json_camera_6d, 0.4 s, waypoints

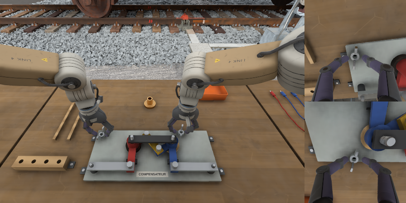R 118 121 596, 0 70 71, -100 -3 3, 34, tips 0 -26 145, 0 25 146. L -210 130 590, 0 70 71, 100 6 -6, 32, tips 0 25 146, 0 -24 146. Base. Head 0 45. Camera 534, 0 -70 -71
{"right": {"position": [0.118, 0.121, 0.596], "rotation": [-0.040, 0.713, -0.700, -0.999, -0.027, 0.030], "gripper": 0.034, "thumb": [0.000, -0.026, 0.145], "index": [0.000, 0.025, 0.146]}, "left": {"position": [-0.210, 0.130, 0.590], "rotation": [0.090, -0.709, 0.700, 0.996, 0.065, -0.063], "gripper": 0.032, "thumb": [0.000, 0.025, 0.146], "index": [0.000, -0.024, 0.146]}, "base": [0.000, 0.000, 0.000], "head": [0.002, 0.784]}

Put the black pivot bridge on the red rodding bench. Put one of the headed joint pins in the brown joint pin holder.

{"right": {"position": [0.080, 0.091, 0.540], "rotation": [0.462, 0.677, -0.572, -0.886, 0.327, -0.329], "gripper": 0.046, "thumb": [0.000, -0.031, 0.146], "index": [0.000, 0.031, 0.146]}, "left": {"position": [-0.172, 0.127, 0.532], "rotation": [-0.038, -0.712, 0.701, 0.999, -0.028, 0.026], "gripper": 0.040, "thumb": [0.000, 0.028, 0.145], "index": [0.000, -0.028, 0.146]}, "base": [0.000, 0.000, 0.000], "head": [0.001, 0.784]}
